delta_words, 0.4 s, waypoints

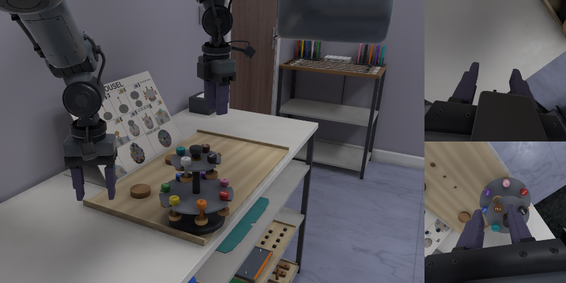R 11 302 958, 0 100 0, 55 0 -84, 39. L -240 418 736, 0 100 0, 100 0 8, 53. Base. Camera 1420, 0 38 92, 100 0 0

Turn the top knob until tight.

done
